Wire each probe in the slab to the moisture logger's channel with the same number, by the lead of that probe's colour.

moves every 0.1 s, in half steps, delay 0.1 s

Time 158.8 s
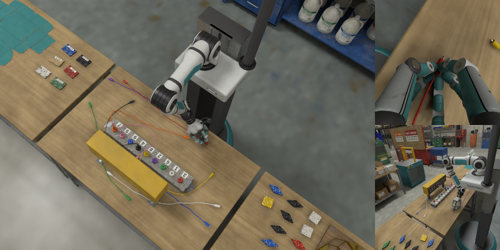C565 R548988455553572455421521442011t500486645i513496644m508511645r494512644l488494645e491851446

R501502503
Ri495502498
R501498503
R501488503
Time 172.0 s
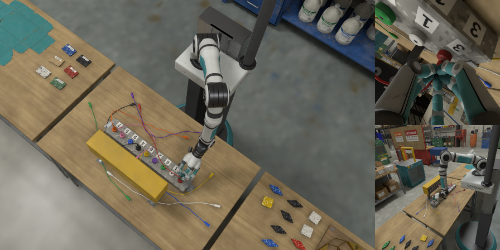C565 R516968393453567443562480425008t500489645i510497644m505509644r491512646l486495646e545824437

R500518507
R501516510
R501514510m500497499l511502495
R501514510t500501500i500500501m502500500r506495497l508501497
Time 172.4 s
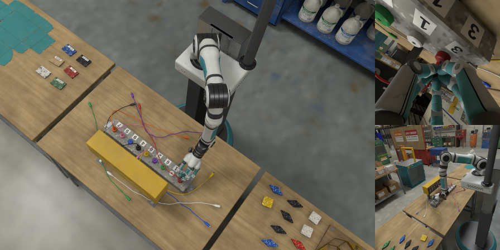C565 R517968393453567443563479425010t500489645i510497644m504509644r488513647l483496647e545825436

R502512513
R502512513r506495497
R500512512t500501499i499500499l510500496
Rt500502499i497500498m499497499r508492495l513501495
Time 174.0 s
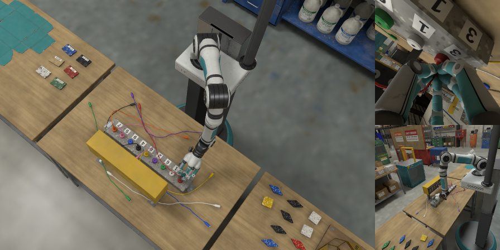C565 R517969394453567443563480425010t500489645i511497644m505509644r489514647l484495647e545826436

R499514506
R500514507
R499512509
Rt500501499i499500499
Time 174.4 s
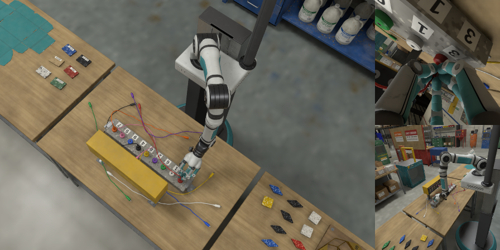C565 R517970394453567443563479425012t500489646i511497645m506509644r487514648l482496648e546826436

Rr507494496
R499510506r507494496
Ri498500499m500498499r507493496l511501495
Rt500503498i496501498m499496498r509491494l513502494
hold
R499508506t500501499i497501498m500498499r508493495l512502494
R498504508t500496501i503499500m503503501r505497497l506500496
R499498509t500491502i508497502m507507502r501502498l500498498
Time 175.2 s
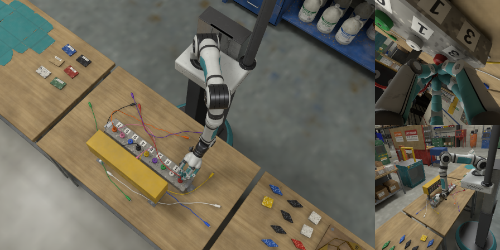C565 R517970394453567443563480425011t500489645i511497644m505509644r487514648l482496648e546826436

R501494510t500490502i510497502m508508503r500503499l497497499
R505482512t500493501r499503499
R512466519
R521454528m501502500r499501500
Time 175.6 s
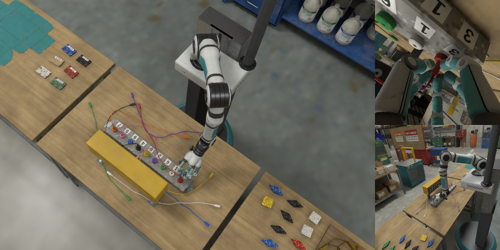C565 R518967396454568444562480424026t500479647i520494646m512516647r487517646l480493647e546824437

R528444535
R523454532
R510476518
hold
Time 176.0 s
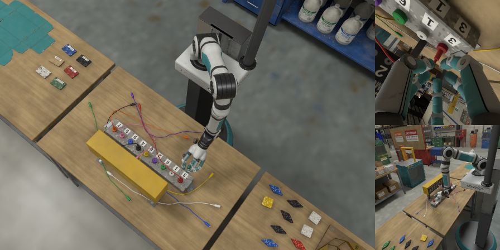C565 R523958402454568444562480424028t500478647i521494646m513518646r487518646l479493647e551814442

hold
hold
R503464511497502498500
R501430522491506495500
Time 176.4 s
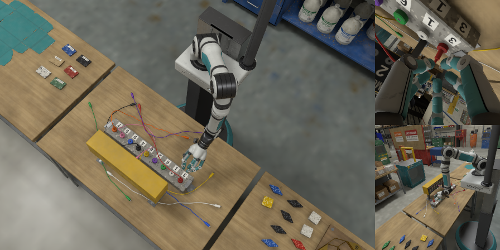C565 R523957402454568444562480424028t500478647i521494646m513518646r487518646l479493647e551813442

R476422532485524486500
R446438536480544479500
R428460536476554477500
R424478534476556477500
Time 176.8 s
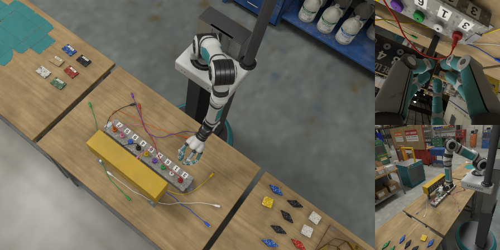C565 R516943408449567446541464416028t500478647i521494646m513518646r487518646l479493647e548800449

R428486539475558479500
R435490548477558480500
R441492553476556481500
R444494553475556483500
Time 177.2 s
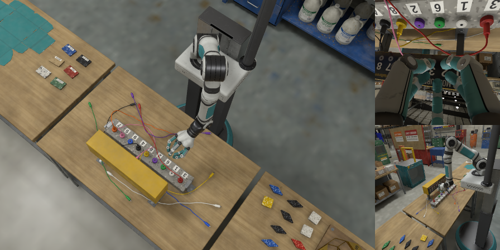C565 R501940417440568458498446416028t500478647i521494646m513518646r487518646l479493647e540796452

R448494553473556482500
R450496554472556484500
R452496553473556487500
R455498553472558488500
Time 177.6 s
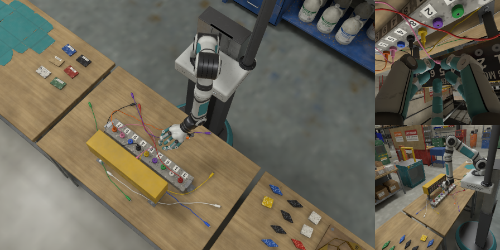C565 R490939429434569471459434437028t500478647i521494646m513518646r487518646l479493647e533795453

R458498552471558490500
R460498553471556490500
R460496553470556492500
R460498553469556493500
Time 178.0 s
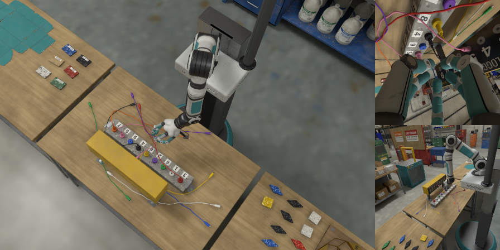C565 R481939440430570485435429474028t500478647i521494646m513518646r487518646l479493647e527794455

R461498551470556496500
R462500549469556498500
R463500548468558500500
R463500550469558501500
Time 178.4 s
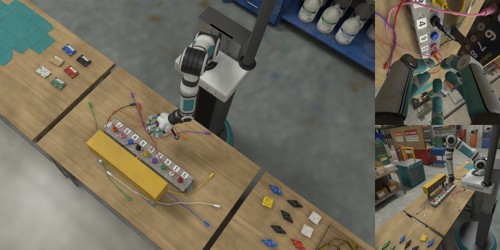C565 R473939450429570498431430520028t500478647i521494646m513518646r487518646l479493647e520794456

R465500551469556501500
R466502550468556502500
R466504550469556505500
R466506550471556506500
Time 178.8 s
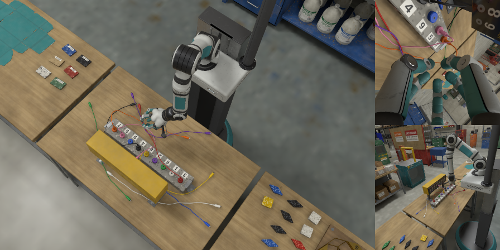C565 R465940461430570512449439561028t500478647i521494646m513518646r487518646l479493647e512794459

R467506552472556509500
R468508551472558509500
R468510551471558511500
R470512552472556512500
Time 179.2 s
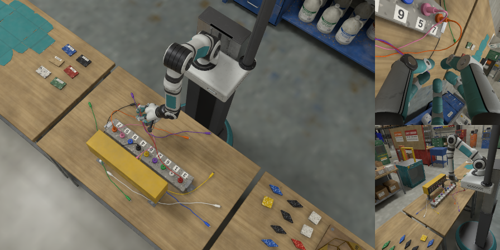C565 R458942472434570526485453587028t500478647i521494646m513518646r487518646l479493647e504796461

R470516554474556513500
R471518553474556513500
R473520554475558515500
R475524555476558516500
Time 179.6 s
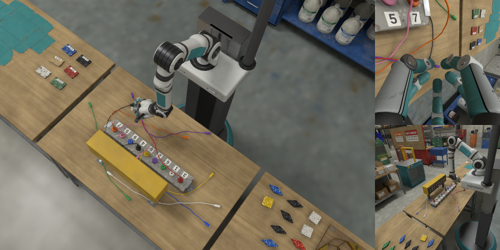C565 R452945483441571539527472592028t500478647i521494646m513518646r487518646l479493647e495799464

R478530557478558517500
R480534558478558517500
R484540558480558518500
R486546559482558519500
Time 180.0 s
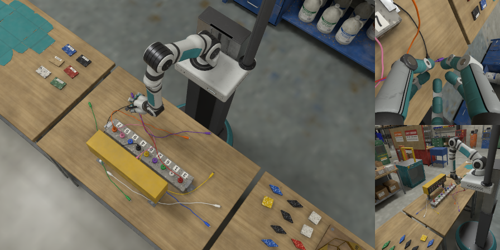C565 R448952495452571551566492575028t500478647i521494646m513518646r487518646l479493647e485805468

R486550559483558520500
R485554561484558523500
R483564560486556524500
R485572556488554521500
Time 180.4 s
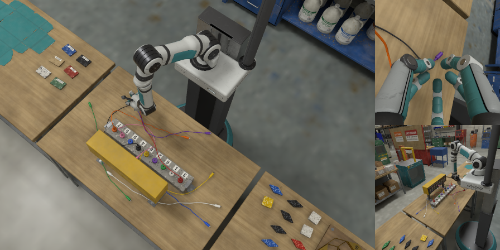C565 R445964508464571560591512540028t500478647i521494646m513518646r487518646l479493647e474816473

R490564541492536514500
R493550524496518507500
R497532510499506502500
R499518506500502500500
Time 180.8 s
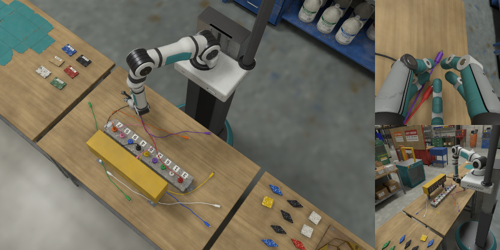C565 R443977515473572564596522517028t500478647i521494646m513518646r487518646l479493647e465829477

R501508503
hold
hold
hold
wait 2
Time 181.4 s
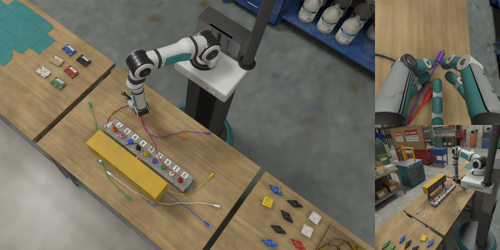C565 R443978515473572564596522516028t500478647i521494646m513518646r487518646l479493647e464832478

R503498502
hold
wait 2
R495500516t500496500i503499500m502503500r498503500l497499500
R491502532t500493500i506497500m504506500r496506500l493498500
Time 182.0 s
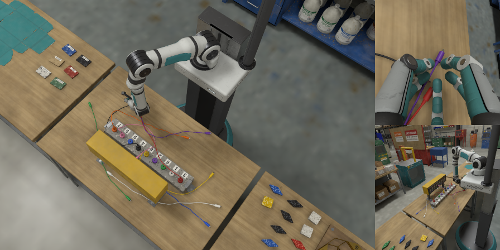C565 R443978515473572564596521517028t500478647i521494646m513518646r487518646l479493647e464832478

R489504538t500492500i507497500m504506500r496506500l493498500
R489504538t500495500
R489504538500502500500
R489502538
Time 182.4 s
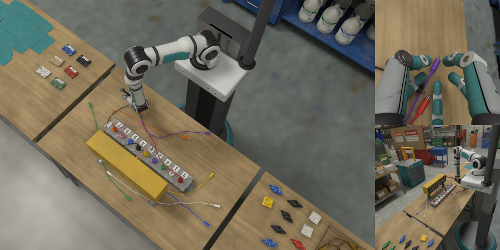C565 R441979522473572564596521516042t500470647i527491646m517523646r483523646l473491647e461833484

R489502535l499500500
R490504533
R494512522
R499520509
